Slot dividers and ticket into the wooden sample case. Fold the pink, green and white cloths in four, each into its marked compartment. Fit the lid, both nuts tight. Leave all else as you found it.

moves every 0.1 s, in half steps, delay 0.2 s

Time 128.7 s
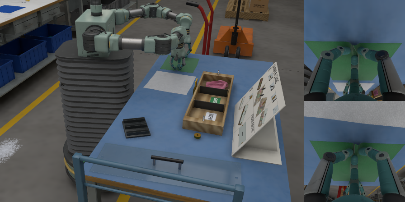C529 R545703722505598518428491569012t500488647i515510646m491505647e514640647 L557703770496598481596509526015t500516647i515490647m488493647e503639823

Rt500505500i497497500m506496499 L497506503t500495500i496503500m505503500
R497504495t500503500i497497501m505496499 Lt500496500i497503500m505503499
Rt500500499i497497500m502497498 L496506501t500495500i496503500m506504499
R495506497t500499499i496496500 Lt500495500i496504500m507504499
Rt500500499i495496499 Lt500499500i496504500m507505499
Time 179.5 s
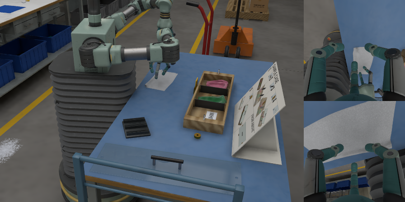C529 R512695680485598510409490460058t500463647i532518647m468518647e520632602 L522665734500600500598500518055t500536646i531482647m469483646e484621790

R506538511500474500500
R501536504
R498526500
R498516498
hold
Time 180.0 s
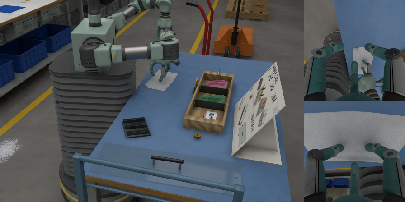C529 R514702684483598506423490436058t500463647i532518647m468518647e520634611 L522665734500600500598500518055t500536646i531482647m469483646e484621790

hold
hold
R499506496t500504500i496498500m504498500
R499508496m505498500
R501508496t500504500i496497500
R501508496t500504500i496497500m505497500
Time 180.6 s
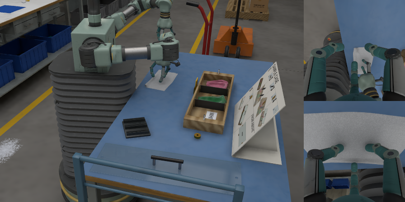C529 R514703684484598506423491436057t500464646i532519647m468518647e520634611 L522665734500600500598500518055t500536646i531482647m469483646e484621790

Rt500504500i496496500m505497500
R501508496t500504501
R501508496t500503501i497496500m505497500
R501508496t500503501i497496501m505497500
Rt500504501i497497501m505497500
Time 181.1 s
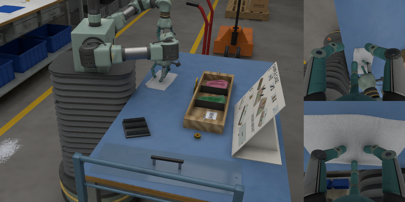C529 R515703684484599506423491436043t500471646i526517646m476514647e521634611 L522665734500600500598500518055t500536646i531482647m469483646e484621790

R501508494t500504501i497497501m505497500
Rt500504500i497496500m505497499
R501508496t500504500i497496500m505497500
R501508496t500504501i497496500m505497500
R501508496t500503501i497496500
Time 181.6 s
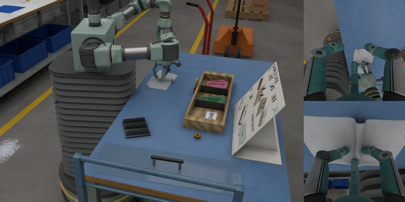C529 R516703683484598506423491436029t500478646i520514646m482510647e521634610 L522665734500600500598500518055t500536646i531482647m469483646e484621790

Rt500503501i498497501m505497500
R501508494t500503501i498497501m505497500
Rt500503501i497497501m505497500
R501508496t500503501m505497500
R501508496t500503500i497496500m506497499
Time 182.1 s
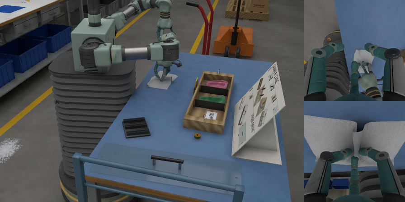C529 R517703683484598506423491436015t500485646i515511646m488507647e521635610 L522665734500600500598500518055t500536646i531482647m469483646e484621790

R501508496t500503500i497496500m506497499
Rt500503501i497496500m506496499
Rt500503501m506496499
Rt500498500i497496500m502498498
Rt500498500i496496500
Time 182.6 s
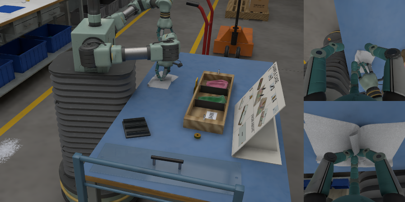C529 R517703683483598506423491436005t500491646i511508647m493505649e521634610 L522665734500600500598500518055t500536646i531482647m469483646e484621790

Ri498497500
Rt500512494i487491491m519490488
R498500498t500523487i475484479m533483475
R498492498t500531479i467479467m541478461
R498478498t500529479
R498464498
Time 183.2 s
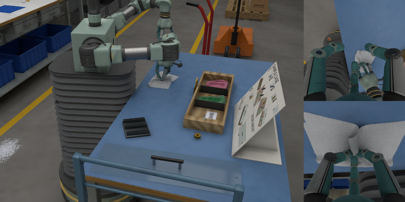C529 R518703683483598506423491436002t500492646i509507646m493504648e521634610 L522665734500600500598500518055t500536646i531482647m469483646e484621790

R498452498t500526482i469481472m536479466
R495450497t500521487i475484479m531482474
R497462497t500515491i481488486m525486482
R498478498t500513493i484489489m522487485
hold
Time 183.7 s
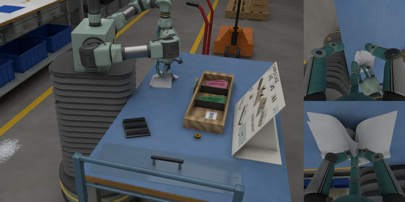C529 R517696683483598506423491437002t500492646i509506646m493504648e520629609 L522665734500600500598500518055t500536646i531482647m469483646e484621790

R498496498
hold
hold
R498486498
R498472498
R498446498
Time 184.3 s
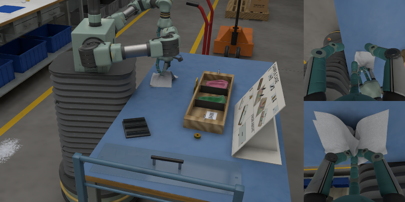C529 R517695683483598506423491436002t500492646i509506646m493503648e520629609 L522665734500600500598500518055t500536646i531482647m469483646e484621790

R498428498
R500410498
R497404495500502500500
R499410478502510498500
R500424455502520498500
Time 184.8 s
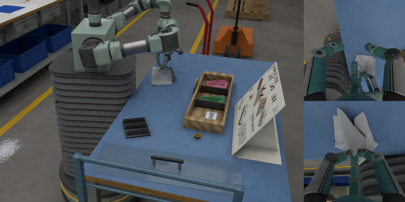C529 R518682683483598506423491437002t500492646i509506646m493503648e519622609 L522665734500600500598500518055t500536646i531482647m469483646e484621790

R501450414502540498500
R502472381503556497500e489508365
R504492352503570497500i483489488e478520337
R505502339505576497500e464528326
R506504333503578497500e447526325 L498496498
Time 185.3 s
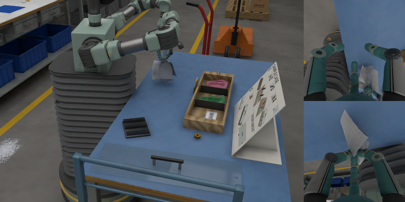C529 R518670669487599511410493456002t500492646i509506646m494503648e516614596 L522665734500600500598500518055t500536646i531483647m469483646e484621790

R504506333503578497500e432526331
R502506334502580498500
R502506334501580496500t500516491i481488486m524486482
R504506333501580496500t500519489i477486483m527484479
R507506335499580494500t500516491i481488486m523486482
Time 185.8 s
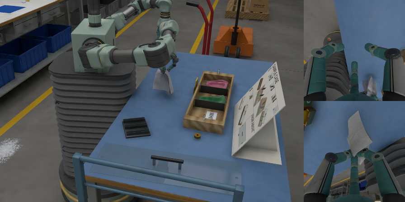C529 R520672635498598518401496511002t500491646i509506646m494503648e505619559 L522665734500600500598500518055t500536646i531483647m469483646e483621790

R507506339499578496500t500515492i482489488m522487484
R511508346499572496500i481489487m523486483
R526512367499560496500i481490488m521488484
R544520394499544496500t500513493i482490489m520490486
R564526427497526497500i482490488
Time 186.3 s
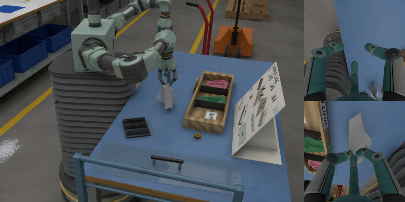C529 R523673601511598516421499562000t500493646i510505646m495501647e483624533 L522665734500600500598500518055t500536646i531483647m469483646e483621790

R579532450497512497500
R588532464497504495500m521490485
R590530470t500515491i480489486m523488483
R590522470499500494500t500513492i482490488m521489485
R588516470499500494500
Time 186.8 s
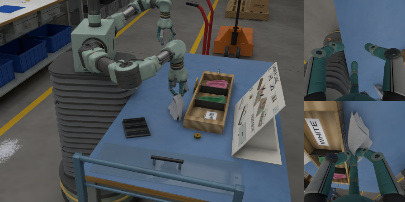C529 R538680587516598513432501573000t500493646i510505646m495501647e478628529 L522665734500600500598500518055t500536646i531483647m469483646e483621790

R586514473498500492500
R582514474496500493500t500515491i480489486m523488483
R578516475496500493500t500513493i482490488m521489485
R574520475
R569522477498500492500e535506529
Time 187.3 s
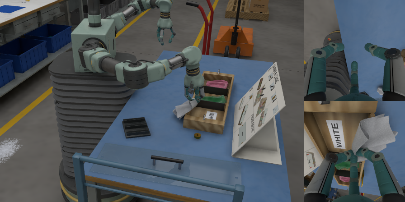C529 R556684581519597512432504573000t500493646i510505646m495501647e485631534 L522665734500600500598500518055t500536646i531483647m469483646e483621790

R565526479e533510530
R557528481499500494500
R549530483
R540532485499500496500
R530534489
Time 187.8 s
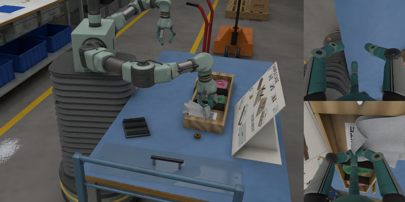C529 R571690576523597511432507573000t500492646i510505646m495501647e493633541 L522665734500600500598500518055t500536646i531483647m469483646e483621790

R525534492
R521532493
R515526495
R511518495m520490485
R505510497t500508495i487493492m514494490
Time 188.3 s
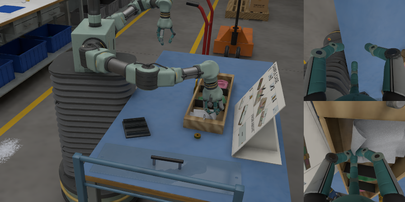C529 R577697574524597511432508573000t500492646i510505646m495501647e497637544 L522665734500600500598500518055t500536646i531483647m469483646e483621790

Rt500498499i497499497m500501496
Rt500490501i504503500m491507499
Rt500489501i506504500m489508499
Ri507504502m489508501
Rt500497500i504502501m494504501
